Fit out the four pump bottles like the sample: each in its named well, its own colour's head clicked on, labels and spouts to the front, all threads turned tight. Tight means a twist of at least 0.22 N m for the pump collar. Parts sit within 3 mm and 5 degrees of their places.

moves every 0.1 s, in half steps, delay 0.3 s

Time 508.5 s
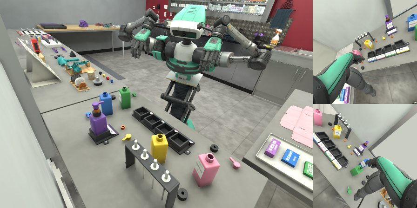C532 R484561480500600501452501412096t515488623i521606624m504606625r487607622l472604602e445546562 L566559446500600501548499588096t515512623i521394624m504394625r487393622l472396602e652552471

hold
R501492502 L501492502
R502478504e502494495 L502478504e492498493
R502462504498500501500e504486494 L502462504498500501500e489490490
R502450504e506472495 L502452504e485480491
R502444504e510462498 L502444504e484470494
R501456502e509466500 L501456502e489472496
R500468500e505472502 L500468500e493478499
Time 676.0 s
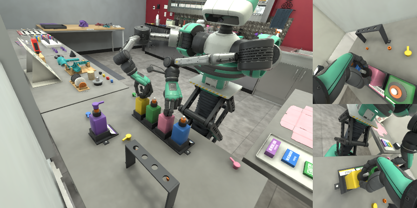C532 R489603434499600501599502490028t514526624i524569625m506569625r490540563l479539557e479538512 L520603399501600500501500600028t516475624i523433625m506432625r490460564l479461557e582525373

R503500500499598499500l500500498 L501500499501596501500r500500497l500500498
R501500501497592500500t503521494m499489497r500501497l500500498 L501500499501590501500t499481495l500500498e578498469
R501500501499586501500 L500500497501584501500m500509497r500499498l500499498
R503500500500582500500t504521494l500501498 L499500499503580500500
R503500500500578500500 L499502499503576500500e528480499
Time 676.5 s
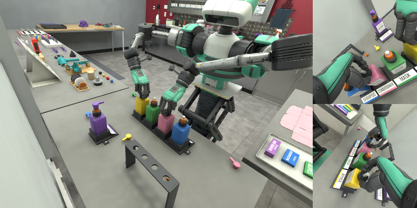C532 R488603433499600502556502417027t514526624i524569625m507568625r490540560l479540554e484537534 L521603399501600500576499565027t516475624i523433625m506432625r490460560l479460554e602521363

R501500499499570501500r500501499e502508504 L498500496503568500500r499499499l500499499
R500502500499562501500 L497500494501560501500
R500502500500560500500 L496500496501556501500e508522491
R501500499500562500500m500490496r499501499l500501500 L497500497501558499500t499481495r500499499e513566477
R501500499501566501500 L498502496501564499500t498482495e511592477
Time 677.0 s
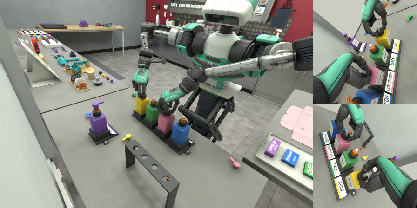C532 R489602433500600500479500402027t515526624i524569625m506568625r490541557l478541551e486536540 L521603399501600500599499489027t516475624i523433625m506432625r490459557l479459551e613517360

R500502500503568500500 L500502497503568500500t498487497i500504499m500507498r500499499e505600483
R499502499501578499500 L500500497501576501500t498484496i500505499m500508498r500499499e486592495
R500502500501594499500 L501502499500592500500t499486496m500507497
R500500500501604501500 L499502499501604499500t499484496i499506499m499509497
R499502499503608500500 L497500500501610499500t499482495i499507499m499510497
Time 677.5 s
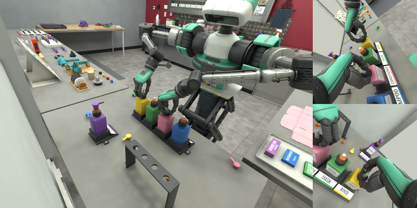C532 R489602433500600500429500430028t515526624i524569625m506567625r490542556l478542551e483536532 L520603399501600501579500438027t515475624i523433625m506432625r490458556l478458551e615533356

R499500499503610500500e497510393 L497500500501610499500i499507498e405514540
R500500500501610499500e505488398 L499500501499610499500t500481495
R500500500503598500500e512464415 L499500501499598499500m500510496e412490549
R500500500503576500500e514458436 L500500500499576499500
R500498500501550499500e510472463 L499498499499548499500
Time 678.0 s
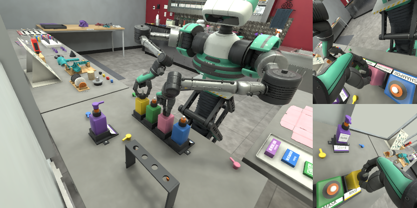C532 R489603433500600499401500514028t515526624i524569625m506567625r490542556l478542551e479538506 L520603399501600502499502400027t515475624i524433625m506431625r490457556l478458551e597545362

L499498499497522500500
hold
hold
L500498500499500499500
hold
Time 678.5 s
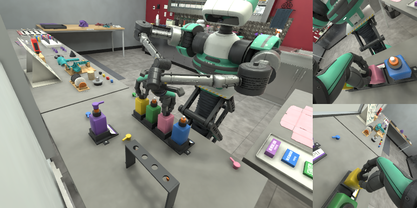C532 R488603433499600499426500567028t515526624i524569625m506567625r490542556l478542551e482531493 L520603399501600502444503417027t515474624i524433625m506431625r490457556l478458551e583544370

hold
R500500500500498500500t502511498i499494499m500495499e501494499 Lt500491498i499504500m500505499
R500500500500494500500t499500500i500499500m500499500e504484496 L500500500500498500500t501500500i500501500m500501500
R503500500500486500500t500499500i500501500m500501500e504478498 L500500500500488500500t500501500i500499500m500499500
R503500500500472500500t500499500i500502500m500502500 L500500500499474501500t500501500i500498500m500498500
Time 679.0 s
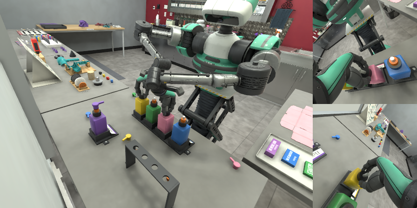C532 R488603433500600499426500567028t515526624i524569625m506567625r490542556l478542551e482531493 L520603399502600501444502417027t515475624i524433625m506431625r490457556l478458551e583544370

R501500501500448500500t500499500i500502500m500503500e497482527 L501500499499448501500t500501500i500497500m500498500e542498470
R500500500500424500500t500498500i500503500m500503500 L501500499499424501500t500502500i500497500m500497500
R503498500500404500500t500494500i500506500m500506500r500500503l501498502 L503500500500406500500t500505500i500494500m500495500r500501504l500501503e582494454
R504500501500396500500t500495500i500504500r500499504l500499503 L504500501500396500500m500496500
R501498501499392501500r501497504l501498505 L501500501499392501500r500502507l501502506e594482462
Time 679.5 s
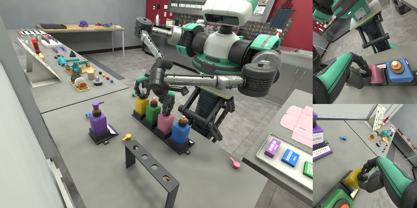C532 R489603433500600499412500548033t515523625i524571625m506570625r490542556l478542551e482526495 L520603399502600501462501408032t515477624i524430625m506429625r490457556l478458551e587544367

R501498501499394501500r500499505l500499504 L500500500500392503500l500501504
R501498501500404500500r500500504 L501498501500402503500r500499503l500500503e569462482
R501498501500414500500r500501503l500500502 L501498501500414503500r500500502l500500502e545442493
R499498501497420500500r500500502 L501498501499422501500r500500502l501501502
R497500500499426499500r500500502l501500502 L501500501500426500500l500500501
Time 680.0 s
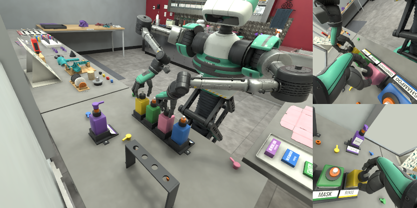C532 R489603433500600500409500458043t515518625i524576625m506576625r490540561l478540556e481526519 L520603398501600500551499414042t515482624i524424625m506424625r490459563l479461556e609540357

R497500500499430499500 L500500503501430501500r500501501l500500501e504470504
R497500500499432499500r500500501 L500500503501432501500r500501501
R497500500500432500500l500499501 L500500500500432500500
R497500500500430500500e500510508 L500498500500430500500
R496498502500428500500 L499498499499426501500
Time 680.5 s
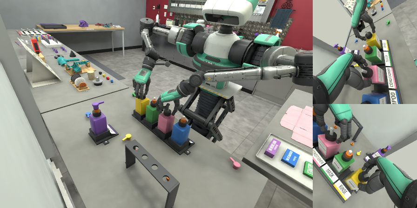C532 R489603433500600501460501408043t515517625i524576625m506576625r490541565l479540559e485530537 L521603399501600500595499469042t515482624i524424625m506424625r490459565l478461559e616527357

R496498502500424500500 L499498499497424500500
R499498501499420501500 L499498501497422500500
R500500500500412500500e483542462 L500500500500414500500
R500500500500402500500 L500500500500404500500
R501502501499394499500 L499500501499396499500e405510542
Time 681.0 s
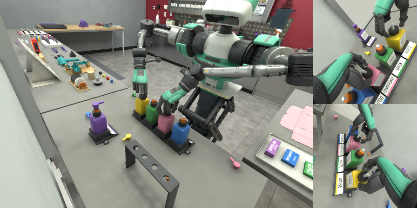C532 R488603434499600501524502403043t515517625i524576625m506576625r490540566l478539560e485532537 L521603399501600500595499533042t515482624i524424625m506424625r490460566l478461559e610528358

R500498497499390499500e480504410 L500502503499392499500
R500498497500390500500 L501500501499392499500e417520551
R500496497501390501500 L501498501499392499500e427520552
R501502501501400501500 L501502501500402497500e441504548
R500500500501422501500 L501498501499424499500e459480541
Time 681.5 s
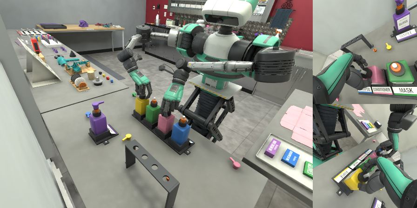C532 R488603434499600500586501449043t515517625i524576625m506576625r490540566l478539560e480539521 L520603399500600500544499590042t515482624i524424625m506424625r490460566l478461559e590531366

R500500500500448503500e504488455 L501498501500450500500e473476529
R500500500500476503500 L500500503500476500500
R500498500501494501500
hold
hold
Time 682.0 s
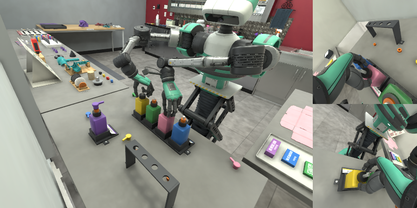C532 R489603433500600500594500534043t515517625i524576625m506576625r490540566l478539560e480538501 L521603399501600500460501592042t515482624i524424625m506424625r490460566l478461559e577530377

R500500500501502501500t500506500i500495500m500495500 L501500499500502500500t500495500i500505500m500505500
R500500500501506501500t500511500i500490500m500489500 L504498498500506500500t500490500i500510500m500511500
R500498500500516500500t500513500i500488500m500488500 L503498500500514500500t500488500i500512500m500512500
R501498501500528500500t500503499i499497500m500498499 L500500500500526500500t500492500i500508500m500507500
R500500503500554500500t501514496i498496498m500496497r500500499l501501498 L500500500501550499500t501488497i499502499m500504498r500500499l501500499
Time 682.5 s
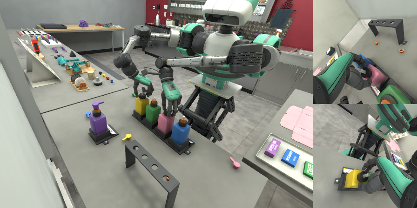C532 R489603433499600501593500536041t515519625i524575625m506575625r490540566l478539560e480537500 L521603399501600500458501591040t515481624i524425625m506425625r490460566l478461559e576530378

R500500500500578500500t503528490i498490496m499490494r500500497l501500497e498498567 L501500499501576499500t502474491i498507497m500509495r500500497l501500497e536472473
R500500500499598501500t505535486i498484495m499485494l501500497 L501500499500596500500t503465486i498513495m500514493
R501498501499610501500t505532487r500500497l501500497e509496602 L501500499501608501500t502468487i498515495m500516493r500500497l501500497e570470458
R501498501499616499500t505533487i498482495m500483494r500500497 L501500499503612500500t502467487i498518494m499519492r500500497
R500498500499616499500l500500498e523492596 L503500500501610499500r500500497l500500498e589482455
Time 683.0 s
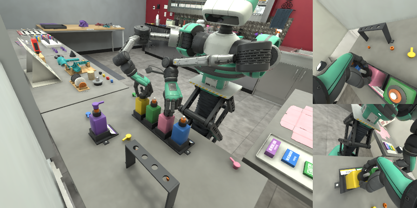C532 R488603433499600501600501499028t514526624i524569625m506569625r490540565l479539558e479537509 L521603399501600500493500600028t516475624i524432625m506431626r490460565l479461558e581527374

R501500499499606501500t505532487r500500497l500500498 L503500500500600500500r500500497l500500498
R503498500499594501500 L500502500501590501500
R503498500497586500500r500501497l500501498 L499502499501584501500t501467487i498517495r500499497l500499498
R501500499497582500500 L500500497501580501500e553492487
R501500499500578500500 L500502497503576500500e534474499
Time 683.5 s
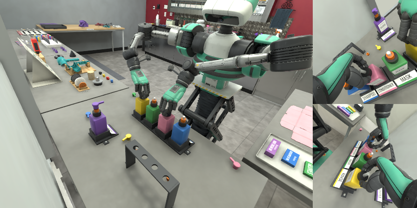C532 R488603433499600502552502415027t514527624i525569625m507569625r490540560l479539554e483536533 L521603399501600500579499562026t516474624i524433625m505432625r490460560l479461554e601521363

R503500500501576499500t506533487r499501498l500501499 L500502497503572500500t501466486r499499499l500499499
R500500500500570500500 L498500496503566500500
R500500497499564501500 L497500494503560500500
R500500497501560501500r500502499l500501499 L496500496500556500500t500466486r500499499l500499499e507538487
R501500499503564500500 L497502497500560500500e509582479
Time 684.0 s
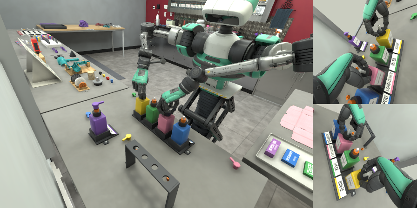C532 R489603433500600501481501402027t514527624i525569625m507569625r490541557l479540552e486536540 L521603399501600500600499493026t516474624i524433625m505432625r490459557l479459552e613518360

R501500499500572500500 L500502497501570499500e505604480
R500502500500578500500 L500502497503576500500e490606490
R500500500500572500500 L500500497503572500500e477582501
R500500500503558500500 L500500500501558499500
R500500500503548500500 L500500500500548500500
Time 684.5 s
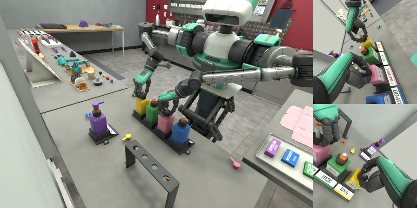C532 R489603433500600500429500429027t515527624i525569625m507568625r490543556l478542551e483535532 L521603399501600500580500440026t515474624i524433625m505432625r490458556l478458551e615531357

R500500500503544500500 L500500500500544500500
R500500500500542500500 L500500500500544500500
R500500500500542500500e497496456 L499500499500542500500
R500500500500538500500t509533487 L497500500500536500500
R500500500501526499500 L500500500499526499500t497467486m501517493r500499500
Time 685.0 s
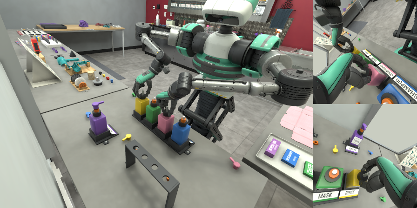C532 R489603433500600500403500474027t514527624i525568625m507569625r490543556l478542551e480535516 L521603399500600502540501408026t516474624i524433625m505432625r490458556l478458551e608544358

R500500500501518499500 L500500500499518499500
R500500500500516500500t512533487m498482493 L500500500500516500500t494467486
R500500500500500500500 L500500500500500500500
Rt514533486i496483494
Lt493467486
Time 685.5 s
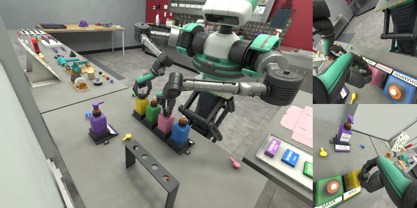C532 R489603433500600500400500502027t511527624i525568625m507569625r490543556l478542551e479535508 L520603399501600502513501401025t520473624i524433625m504433625r490457556l478458551e601546360

hold
hold
R501498501501514499500 L500498500499516501500t492467486
R501498501501528499500t513537484i497482494m499481492 L499498501497530500500t493465485i497519494m501518493
R500500500501530499500i497481494m499480492 L499500501499532499500t492464484m501519492
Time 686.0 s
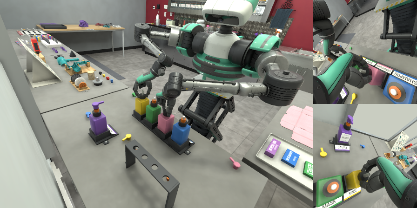C532 R489603433500600500400500501027t513526624i524568625m506569625r490543556l478542551e479535508 L520603399501600502514502401025t519473624i524433625m504433625r490457556l478458551e601546360

R500500500500524500500 L499498501500526500500
R501500501500516500500 L500498500500516500500t491464484
R501500501m499480491
hold
Lt490464483
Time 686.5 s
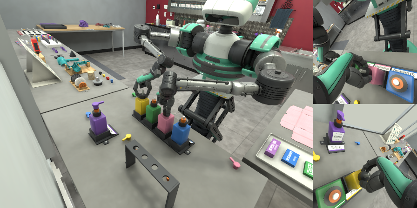C532 R489603433500600500402500520026t513527624i524567625m507569625r490543556l478542551e479536504 L520603399501600501494502400025t520473624i524432625m504433625r490457556l478458551e596547362

Rt514537483m498479491 Lt496473490i498515496m501514495
R501498501499506499500 Lt496490498i499505499m501505499
R501498501499508499500 Lt500501500i500499500m500499500
R500500503500510500500 Lt498501500i500499500
Lt498501500i500498500m500498500
R501498501501506499500 Lt498502500i500498500m500498500
Lt498506500i500495500m500494500r500501501l500501501
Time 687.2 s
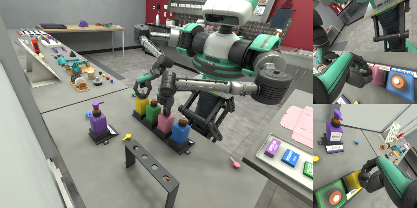C532 R489603433500600500403500522026t513527624i525567625m506569625r490543556l478542551e479536503 L520603399501600501492501400027t521474624i524431626m504433625r490457556l478458551e596547363

Lt497508500i500493500m501492500r500502504
Rt514537484i496481493m500480492 L501500501t496505500i500495500m502495500l501502505
Lm502499500r500501507l501501503
Lt498500500i500501500l501501506
Lr500500504
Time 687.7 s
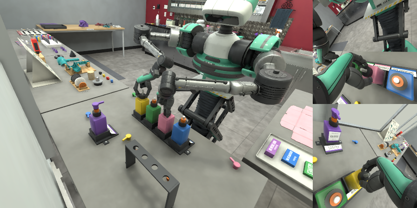C532 R489603433500600500403500525026t514527624i525567625m505569625r490543556l478542551e479537503 L520603399501600501492501400037t519479624i524426626m504427625r490458557l478459551e595546363

L501500501r500500502l500501504
hold
Lr500500501
L501498501
hold
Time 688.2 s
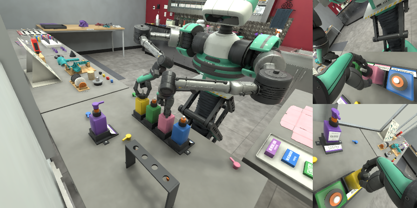C532 R489603433500600500403500525026t515527624i525567625m506569625r490543556l478542551e479537503 L520603399501600501491501400043t516483624i524424626m506424625r490460565l479461558e596547363

R500498500500506500500
R500498500500510500500
R500498500500512500500
R501498501500512500500
R501498501500510500500
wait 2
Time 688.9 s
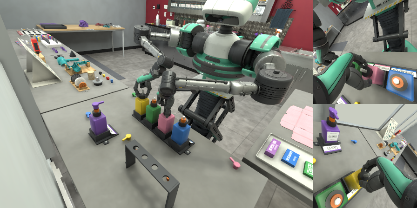C532 R489603433500600500404500528026t515527624i525567625m506569625r490543556l478542551e480537502 L520603399501600501492501400043t516483624i524424626m506424625r490460566l479461560e596547363

R500500503499506499500e503488494
R500500503499510499500e503484491
R501498501500512500500
R501498501501510499500e502490489
hold
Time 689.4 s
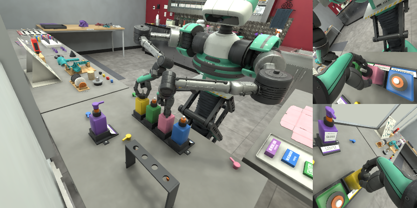C532 R489603433500600500405500532026t515527624i525566625m506569625r490543556l478542551e480536501 L520603399501600501492501400043t516483624i524424626m506424625r490460566l479461560e596546363

hold
hold
R500500503t515537483i495481493m499479491
Rt512529489i496486495m499484494
Rt504510498i499495499m500494499
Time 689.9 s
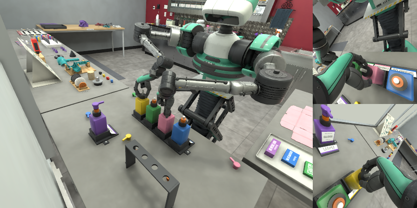C532 R489603433501600500407501537026t515527624i525566625m506569625r490543556l478542551e480534499 L520603399501600501492501400043t516483624i524424626m506424625r490460566l479461560e596546363

Rt500499500i501500500m501500500
Ri501502500m501501500
R501498501t501499500i500502500m500502500
R500492500t501499500i500502500m500502500 L500494500
R501482499t501494500i499505500m500505500r500499501l500499501 L501484499
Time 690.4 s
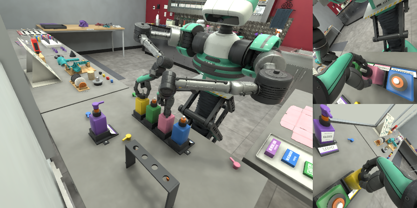C532 R489603433501600500407501538029t514524624i526567625m506570626r490543556l478542551e480534499 L520603399501600501492501400043t516483624i524424626m506424625r490460566l479461560e596546363

R503460497500498500500t501492499i499508500m500506499r500499502e504462498 L498460496499496501500e504476496
R508438491500490500500t500495500m500504499r500498506l501498505e511432497 L497438489499486501500e514466491
R523428467499466501500i499502500m500500499r500499504l501499503e515428490 L492426465500456500500e535464483
R539434438500438500500m500499500r500499507l501499506e515448484 L490428441500428500500e557468477
R546458417500418500500r500499505e511470480 L494442431500410500500e574470474
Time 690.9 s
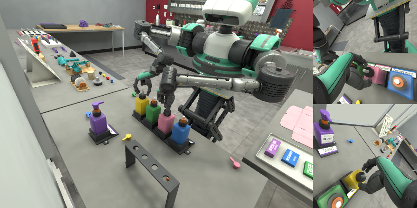C532 R489597432501600500407501537043t515518624i525575625m506577625r490542557l478541552e480531499 L520597398501600500494500400043t516483624i524424626m506424625r490460566l479461560e596544362

R541484407500408500500r500499503l500499504e504498481 L502460439500404500500e586470476
R533504404500404500500r500500502 L514472450499404501500e591470482
R521514405497402500500r500500501 L524476463499404501500e596466489
R511524403496400499500 L539482476499402501500
R501532405496402499500 L551490487501404501500
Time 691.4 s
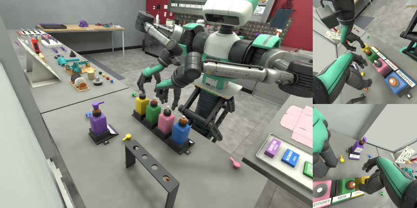C532 R499586413501600501404501473044t515517624i524575625m506576625r490540565l478539559e483519495 L519583383501600500561500421043t516483624i524424626m506424625r490460566l479461560e611536357

R489536407497406500500 L558496497501412501500
R480540410497410500500e501538470 L561504505501420501500
R474542420497418497500e505536463 L547508509500440500500
R468542432496430499500 L530512506500462500500
R464540436496436499500 L519514504500476500500
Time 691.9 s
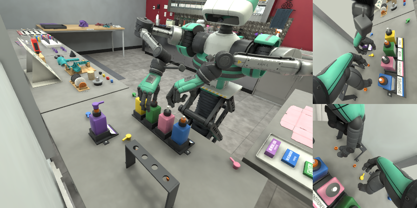C532 R500594389500600502460502408044t515517624i524575625m506576625r490540566l478539560e483526491 L531580379500600500600500493043t516483624i524424626m506424625r490460566l479461560e636528356

R464548442496442499500 L511510502501486499500
R466556446497446500500 L504504501
R466566451497452500500
R479586469499468499500
R493606490
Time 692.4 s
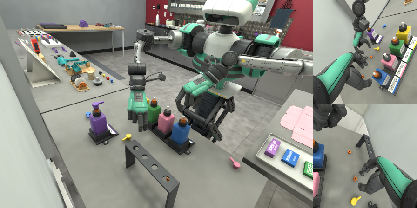C532 R492605371500600501520501402044t515517624i524575625m506576625r490540566l478539560e486540479 L538582380500600501598500521043t516483624i524424626m506424625r490460566l479461560e643529357

R497594500
R499568501e517530488
R499534501e508512494
R500512500e503504500
Re500498500
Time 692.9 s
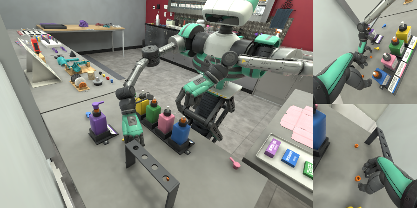C532 R489627366501600501538501408044t515517624i524575625m507576625r490540566l478539560e496558465 L538582380500600501598500521043t516483624i524424626m506424625r490460566l479461560e643529357

hold
hold
hold
R500506500499500501500
R500514500
R500520500
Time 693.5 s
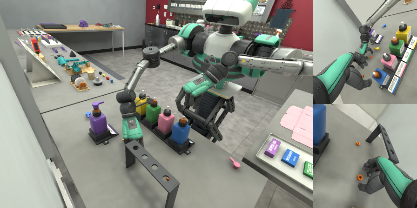C532 R488631366500600501538501408044t515517624i524575625m506576625r490540566l478539560e497559465 L538582380500600501598500521043t516483624i524424626m506424625r490460566l479461560e643529357

R500520500m500499500
R500520500m499499501
R500516500
R500508500
hold
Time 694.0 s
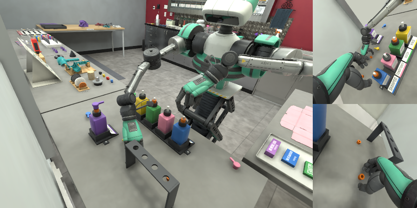C532 R488634366500600500538500408043t515517624i524575625m507576625r490540566l478539560e498561464 L538582380500600501598500521043t516483624i524424626m506424625r490460566l479461560e643529357

R500502500
hold
Rm500500499
hold
Rt500503500i500498500m501496499
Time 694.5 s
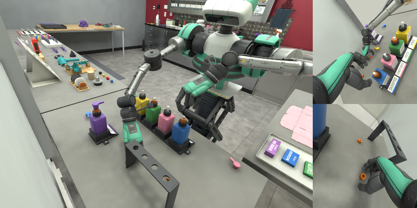C532 R489636366499600500539500408043t515517624i524575625m506575626r490540566l478539560e500563463 L538582380500600501598500521043t516483624i524424626m506424625r490460566l479461560e643529357

R499500501500500500500t500505500i500496500m500495500
Rt500505500
Rt500505500i500496500m500496500
Rt500504500i500496500m500495500
Rt500504500i500496500m500495500
Rt500504500i500496500m500495500
Rt500504500i500496500m500495500
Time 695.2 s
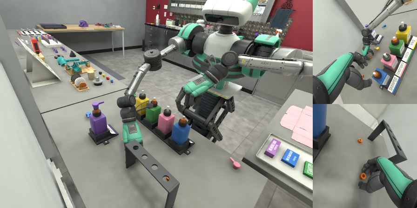C532 R488637366499600500539500408034t515522624i524572625m506571625r490540566l478539560e500563463 L538582380500600501598500521043t516483624i524424626m506424625r490460566l479461560e643529357

Rt500505500i500496500m500495500
Rt500505500i500496500m500495500
Rt500505500i500496500m500495500
Rt500500499i500496500m500499500
Rt500499500i500496500m500501500
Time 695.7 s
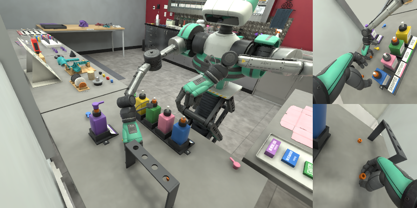C532 R488637366499600500538500408020t515529624i524565625m506562625r490540566l478539560e500563463 L538582380500600501598500521043t516483624i524424626m506424625r490460566l479461560e643529357

Rt500505499i499500500m500498499
Rt501511497i499499499m500495498r500500498l501501498
R500494500t501508498i499500499m500497499r500500497
R500470503i500497499m500497499r500500497l501500497
R500438511t500506499i499496499m500496499r500500497l500500498
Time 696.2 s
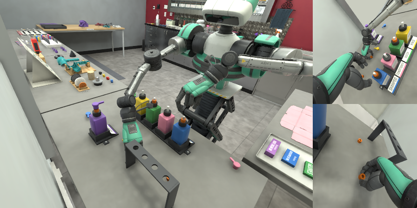C532 R488637366499600500538500408016t515529625i524560625m506560625r490540566l478539560e500563463 L538582380500600501598500521043t516483624i524424626m506424625r490460566l479461560e643529357

R500408538t500507498r500500497l500500498
R501392569t500508498i499496499m499496498r500500497l501501498e429430590
R501392595t500510498i500495499m499495498r500500497l501501498e432426609
R502402612t500511497l500501498
R502416623m500495498r500501497l500500498
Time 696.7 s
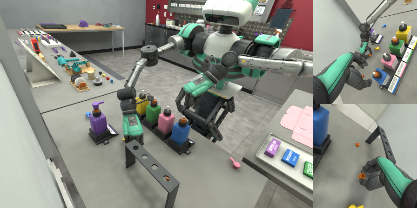C532 R488625369499600500538500408013t515532624i523562625m507558625r490540562l479539556e492557470 L538583380500600501598500521043t516483624i524424626m506424625r490460566l479461560e643529357

R501422627i499494498m500494498l500500498
R501432630m500494497l500501498
R501440633e505474631
R501448633t501511497r499501499e518480630
R501460627e528490619
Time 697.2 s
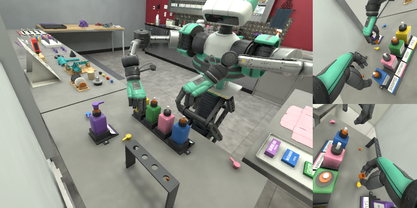C532 R488602394499600499538500408012t515533624i524562625m506558625r490541558l479540553e479542503 L538582380500600501598500521043t516483624i524424626m506424625r490460566l479461560e643529357

R500482596504498498500
R500500561m500495498r500502499
R499504527
hold
hold
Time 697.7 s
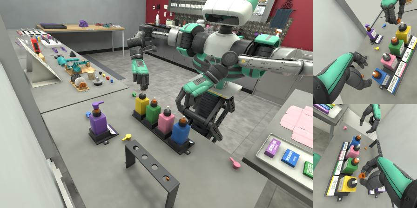C532 R488589430499600500538500408012t515533624i524561625m506558625r490542556l478542551e484538535 L538583380500600501598500521043t516483624i524424626m506424625r490460566l479461560e643529357

hold
hold
R499502501499500499500
R496506499
R494508497496500499500
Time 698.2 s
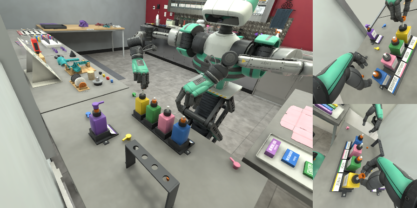C532 R488589433500600501539501408012t515533624i524561625m507558625r490543556l478542551e485538538 L538582380500600501598500521043t516483624i524424626m506424625r490460566l479461560e643529357

R496510499
R497512500
R500512500
R501510499
R500510500
